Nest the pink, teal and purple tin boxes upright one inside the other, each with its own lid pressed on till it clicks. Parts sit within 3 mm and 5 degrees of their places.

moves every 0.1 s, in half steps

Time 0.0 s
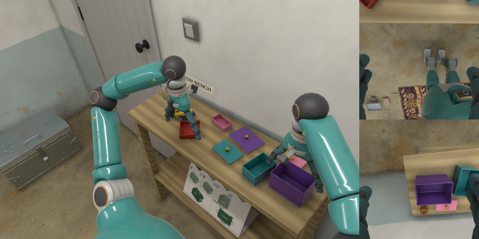C542 R561669373500600499434501576126t500425646i512574647m488574647e562636303 L483667428500600500565500424126t500575645i512426647m488426647e417641443

hold
R500492500 L499492499e509506508
R499476499501500499500e507494504 L499476499501500499500e515506517
R497458497e509484505 L499460499e510484510
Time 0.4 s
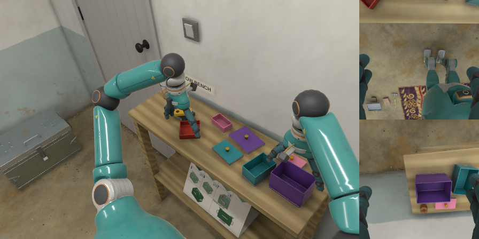C542 R561665373501600500434501575126t500425646i512574647m488574647e562635303 L483663428501600500565500424126t500575645i512426647m488426647e418641445

R497446497501500499500e504472507 L497446497501500499500e504462498
R497440497e497466509 L497440497e501450493
R499446499e496464507 L499448499e500452492
R500458500e494464506 L500458500e498456493
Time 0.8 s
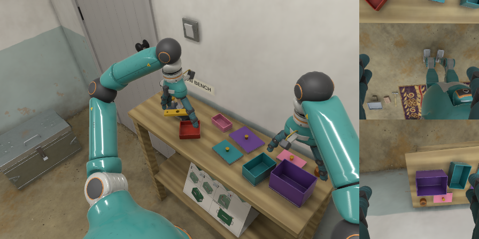C542 R560653372501600500434501575126t500425646i512574647m488574647e562628305 L482651428501600501565500424126t500575645i512426647m488426647e419632443

R503474503499500501500e497472503 L503472503e498464496
R506492506e502484504 L506490506499500501500e499472499
R506506506499500501500e504500504 L506506506
R503508503 L503506503499500501500
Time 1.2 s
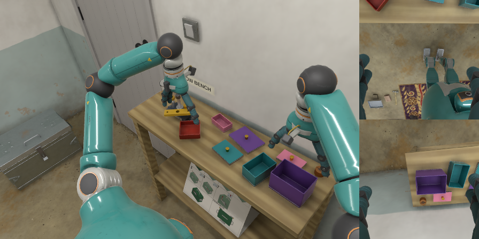C542 R561652373500600499434500575126t500425646i512574647m488574647e562624305 L483650429500600500565500424126t500575645i512426647m488426647e418626443

hold
hold
R500498497t500501500i500499500m500499500 L497498500
R507514490t500509500i500491500m500491500e504500484 L489508512e482500499
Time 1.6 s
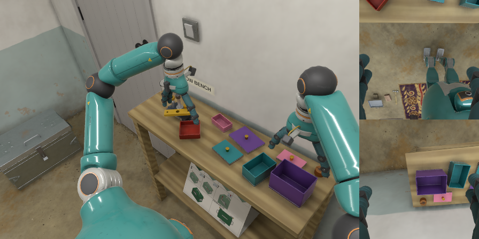C542 R561652373500600499434501575126t500426646i512573647m488573647e562625306 L483650429500600500565500424126t500575645i512426647m488426647e418627443

R515534484500502500500t500512500i500488500m500488500e508498469 L478520523e465504500
R523554475500504500500t500511500i500489500m500489500e510498452 L464532538e452516504
R530570465500506500500t500508499i500490499m500490499e511500442 L452540551
R536584459500506500500t500507500i500489500m500489500e518514440 L442548561
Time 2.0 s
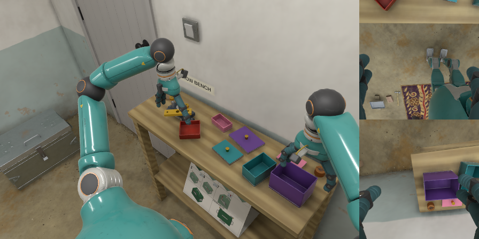C542 R567665367500600499437501578102t500439646i512558647m488558647e564625296 L475657438500600500565499424126t500575645i512426647m488426647e409630444

R537586461500506500500t500506500i500489500m500489500e523528444 L444546562
R539586459500508500500t500506500i500488500m500488500e523534450 L442544564
R539586459500508500500t500507500i500489500m500489500e521538451 L442544564501500501500
R536582462500506500500t500508500i500489500m500489500e516532454 L444542562
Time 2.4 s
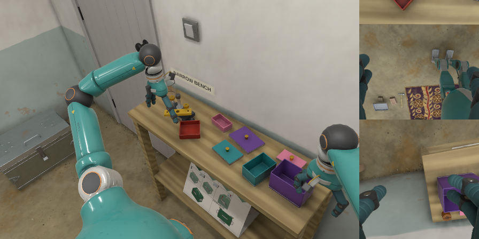C542 R575684358500600499441501581081t500447646i512545647m488545647e569632285 L463667452500600500565500424126t500575645i512426647m488426647e395638444

R533578465500506500500t500508500i500488500m500488500 L448538558
R526560472t500508500i500488500m500488500 L459528544
R518540481t500509500i500488500m500488500 L472518529
R508518491t500509500i500488500m500488500 L488508513
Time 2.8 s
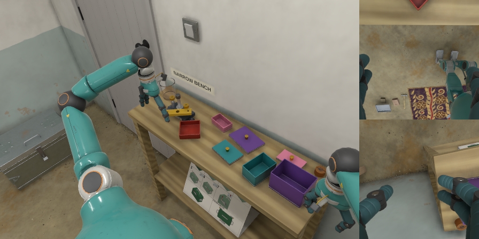C542 R580696353500600499443501582058t500457646i512531647m488531647e571637279 L455672461500600500565500424126t500575645i512426647m488426647e388642443

R503506497t500509500i500495500m500495500
Rt500512500i500494500m500494500 L500500500
Rt500512500
Ri500499500m500499500
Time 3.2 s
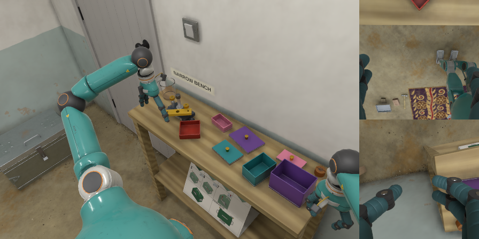C542 R580696352500600499443501582038t500470646i512525647m488525647e571637278 L455673461500600500565500424126t500575645i512426647m488426647e387642443

Rt500510497i500490497m500490497 B502501500
Rt500503499i500498499m500498499 B506506502
Rt500511497i500491498m500491498 B512512504
Rt500500501i500503501m500503501 B519518506
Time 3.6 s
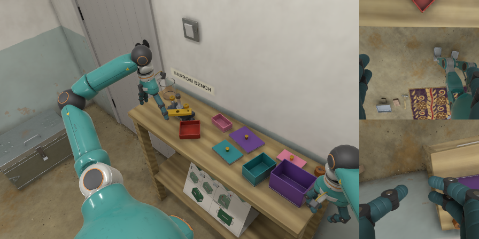C542 R580696358500600500442501581023t500478644i512519645m488519645e572637282 L454672465500600501566500425126t500575645i512426647m488426647e387642446

B526523508
B531528509
B534532510
B537535511
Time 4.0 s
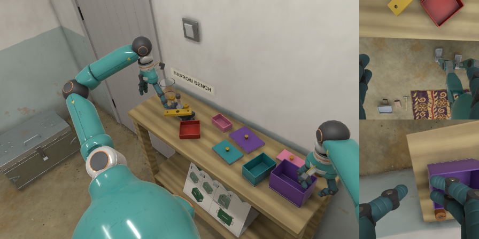C542 R581696380500600499440501580030t500476645i512523646m488523646e574637302 L452672484500600501568500426126t500575645i512426647m488426647e385642461

L499500501 B539536512
B539536512
B538535512
B536534511
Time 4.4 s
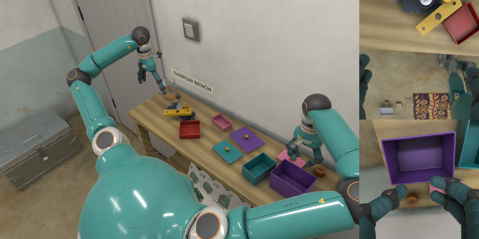C542 R581696408500600499437501578030t500476645i512523646m488523646e577637330 L449672507500600500570500429126t500575645i512426647m488426647e383642481

B532531510
B528526508
B523521507
B517515505
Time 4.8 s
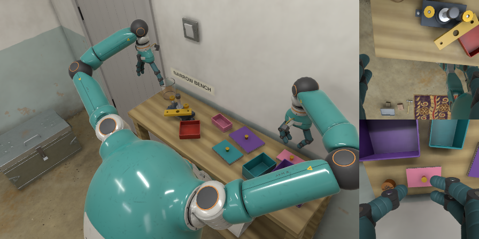C542 R580696427500600499435501576030t500476645i512523646m488523646e578637350 L446673523500600500572500431126t500575645i512426647m488426647e380642497

B510509503
hold
hold
hold
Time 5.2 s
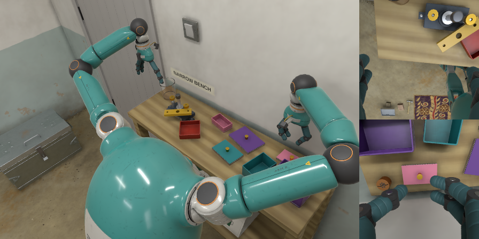C542 R580696429500600499435501576030t500476645i512523646m488523646e579637354 L445672524500600500572500431126t500575645i512426647m488426647e379642500

hold
hold
hold
hold
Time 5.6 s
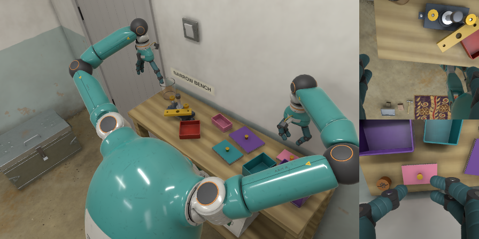C542 R580696429500600499435501576030t500476645i512523646m488523646e579637354 L445672524500600500572500431126t500575645i512426647m488426647e380642500

R500502500
R504520504t500502500i500499500m500499500
R510540510t500512496i500491497m500491497
R517564514t500502500i500499500m500499500
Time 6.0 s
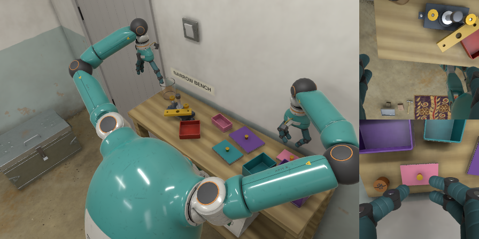C542 R581701430500600499435501576021t500481644i512519645m488519645e579639355 L445672524500600500572500431126t500575645i512426647m488426647e380642500

R520580516t500512496i500490497m500490497
R517572514t500497502i500501502m500501502
R510546510t500506498i500496499m500496499
R506522506t500494503i500504502m500504502
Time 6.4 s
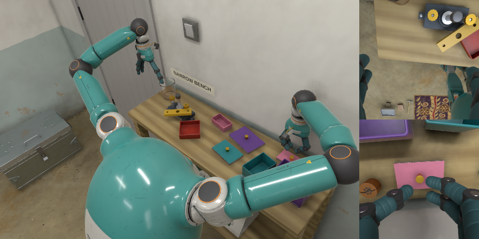C542 R584714433500600499435501576015t500484643i512516645m488516645e581644359 L445672524500600500572500431126t500575645i512426647m488426647e380642500

hold
Rt500495502
hold
R500502500
R500516500
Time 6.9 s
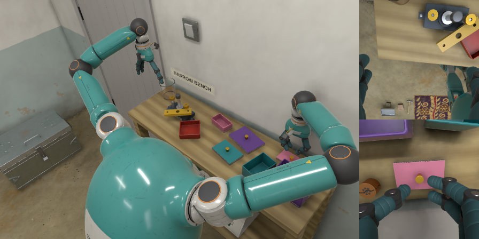C542 R585715433500600499435501576023t500480645i512519647m488519647e581645359 L445672524500600500572500431126t500575645i512426647m488426647e380642500

R499532499
R499540499
R500538500
R500534500
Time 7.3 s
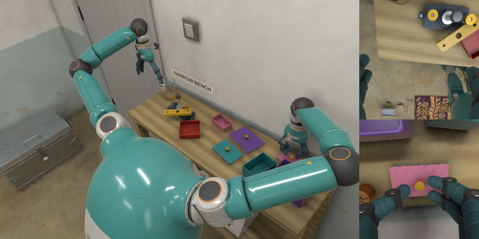C542 R584722433500600499435501576023t500480645i512519647m488519647e582648360 L445672524500600500572500431126t500575645i512426647m488426647e380642500

R500526500
R500520500
R500512500e499496504
Re499496501
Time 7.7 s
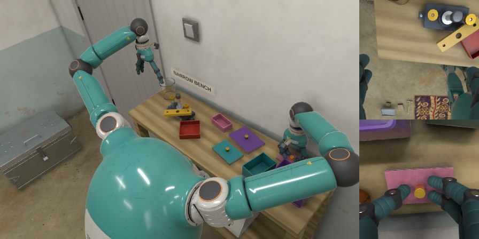C542 R584727432500600499435501576023t500480645i512519647m488519647e582649360 L445672524500600500572500431126t500575645i512426647m488426647e380642500

hold
R500500500
hold
Rt500504500i500496500m500496500
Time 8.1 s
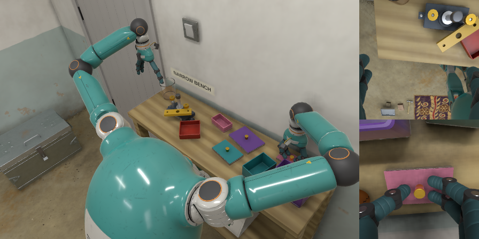C542 R584727433500600499435501576023t500480645i512519647m488519647e582649360 L445672524500600500572500431126t500575645i512426647m488426647e379642500

R500502500t500505500i500495500m500495500
R500504500t500505500
Rt500505500i500495500m500495500
Rt500505500i500495500m500495500
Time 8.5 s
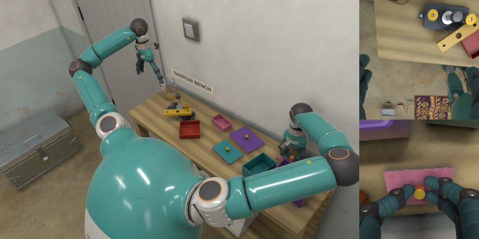C542 R584728433500600499435501576012t500485646i512514647m488514647e582649361 L445672524500600500572500431126t500575645i512426647m488426647e379642500

Rt500501500i500495500m500495500
Rt500499500i500495500m500500499
Ri500495500m500500499
Ri500495500
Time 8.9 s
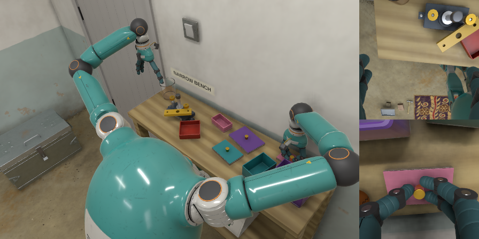C542 R584728433500600499435501576010t500484646i512508647m488514647e582649361 L445672524500600500572500431126t500575645i512426647m488426647e379642500

Rt500502500i500499500m500499500
Rt500505498i500498499m500496499
R500496500t500508497i500497498m500494498
R496478502t500509496i500495497m500492497
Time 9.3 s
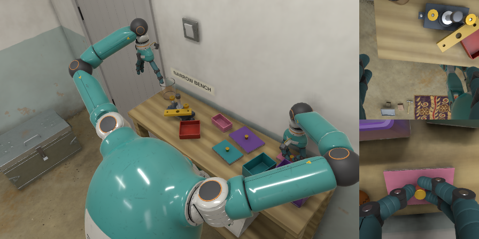C542 R584727433500600499435501576005t500487645i512505646m488514647e582649361 L445672524500600500572500431126t500575645i512426647m488426647e379642500

R489456506
R465442522501500501500m500491497
R442436538t500506498
R425436547500502500500
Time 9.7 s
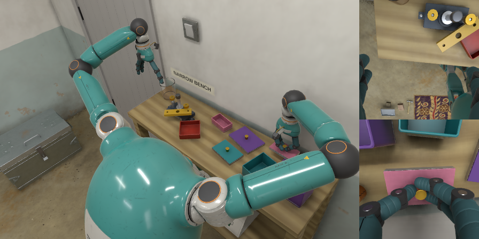C542 R576714438500600500435500576003t500488645i512502644m488514647e581645363 L445672524500600500572500431126t500575645i512426647m488426647e379642500

R419440553e480466553
R417442553501502501500e475464556 Le500496497
R417442553
R418446552501502501500
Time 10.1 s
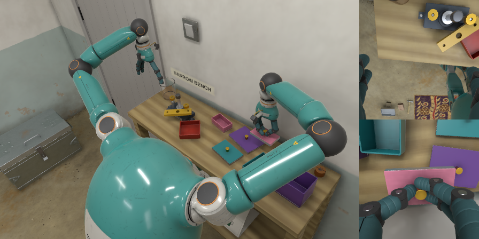C542 R558702450500600501436499577003t500488645i512502644m488514647e576638375 L445673524500600500572500431126t500575645i512426647m488426647e380641499

R418440555
R418448555
R418454560503502500500
R418462566
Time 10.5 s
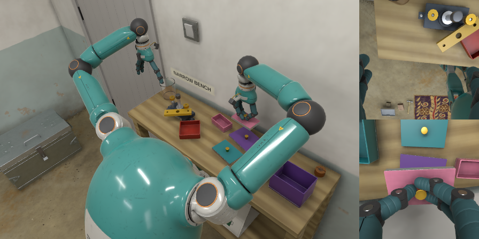C542 R540691463500600502437498578003t500488645i512502644m488514647e567632389 L445672524500600500572500431126t500575645i512426647m488426647e379641499

R417472570
R421492577500502500500
R431514581501502501500m500490496
R451542583501502501500
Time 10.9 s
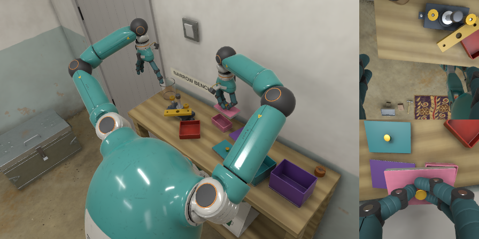C542 R525691480500600502438498578003t500488645i512502644m488514647e554632406 L445672524500600500572500431126t500575645i512426647m488426647e379641499

R472564581503502500500
R491580574503502500500
R500582564
R505568547
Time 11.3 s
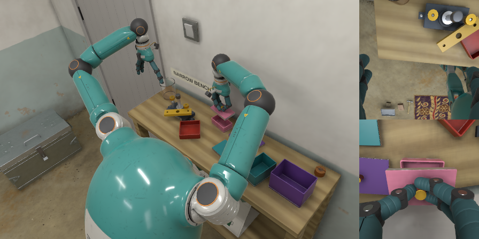C542 R523708494499600503439498579003t500488645i512502644m488514646e545643420 L445672524500600500572500431126t500575645i512426647m488426647e379641499

R505546532
R503522514
R502508504
hold
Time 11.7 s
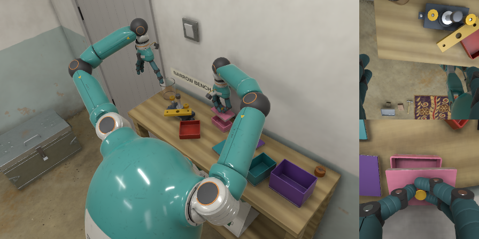C542 R523712497500600503439497579003t500488645i512502644m488514646e542648423 L445672524500600500572500431126t500575645i512426647m488426647e379641499

hold
R497506494497504497500
R493514490494508497500
R490516488491508497500
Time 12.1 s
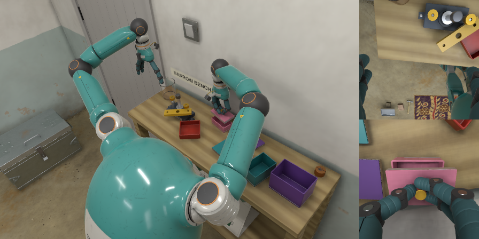C542 R522714496501600501442500581003t500488645i512502644m488514646e542648423 L445672524500600500572500431126t500575645i512426647m488426647e379641499

R493516490490506499500
R496516493493504499500
R497518494
R500516497499502499500
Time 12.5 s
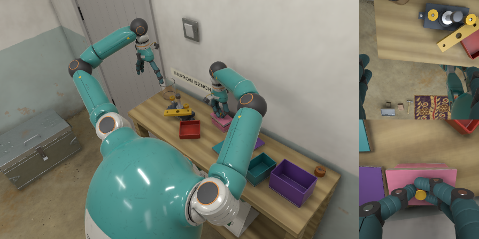C542 R521717494502600496444504583003t500488645i512502644m488514646e540650425 L445672524500600500572500431126t500575645i512426647m488426647e379641499

R500516500
R499514501
R500514500
R500514500
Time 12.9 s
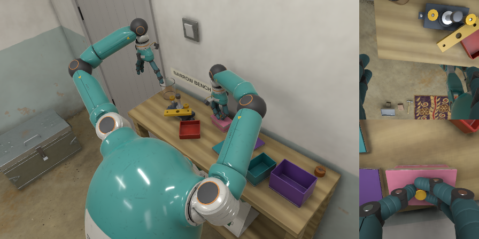C542 R521720494502600496444505583003t500488645i512502644m488514646e540651425 L445672524500600500572500431126t500575645i512426647m488426647e379641499

R500516500
R500520500
R500522500
R500524500
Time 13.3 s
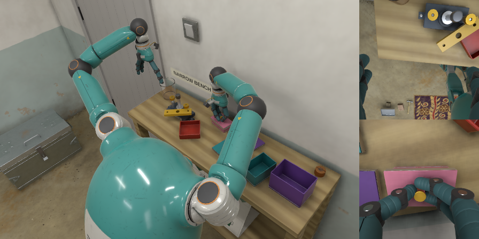C542 R521723494502600497444504583002t500488645i512502644m488512645e541653425 L445672524500600501572500431126t500575645i512426647m488426647e379641499

R500528500
R500530500t500507497m500494499
R500530500
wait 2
R501532499
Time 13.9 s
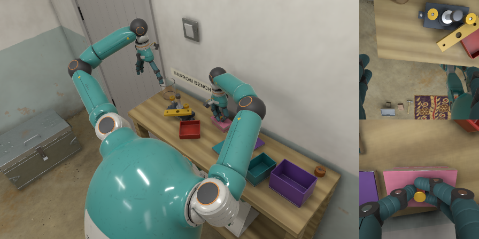C542 R521723494503600497444504583002t500488644i512502644m488512645e540653426 L445672524500600501572500431126t500575645i512426647m488426647e379641499

R501534499
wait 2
R501512499
R501490499
R501470499
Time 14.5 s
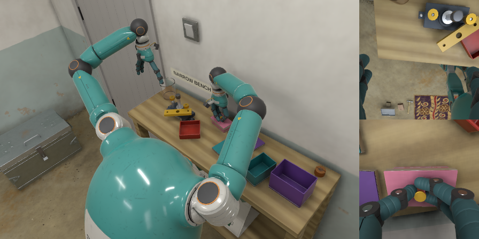C542 R521723494502600496444505583002t500489644i512502644m488513645e541653425 L445673524500600500572500431126t500575645i512426647m488426647e379641499

R501448496500496503500
R503434489500484503500
R507428481500472500500t500505498m500491497
R509430476500464500500
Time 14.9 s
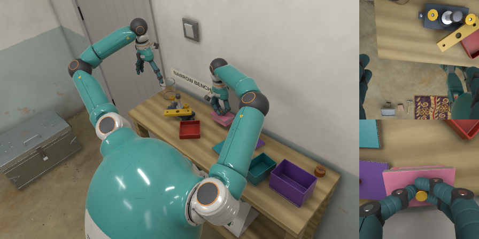C542 R522710492502600496435504576001t500490644i512502644m488514646e542646423 L445672524500600501572500431126t500575645i512426647m488426647e379641499

R512436470500462503500
R516448460500462503500
R520456450500462500500
R522472441500462500500
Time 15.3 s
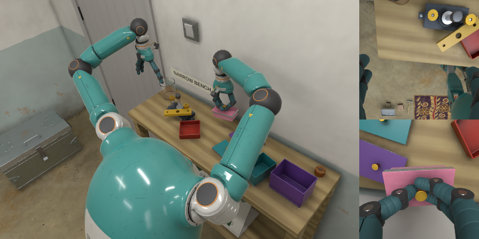C542 R525698484502600497417503555001t500489644i512502644m488513646e549639415 L445672524500600500572500431126t500575645i512426647m488426647e379641499

R525486436499462501500e551480446
R528498436500462503500e549486445 Le502506504
R528502436500462503500e551494443
R527506434499464501500
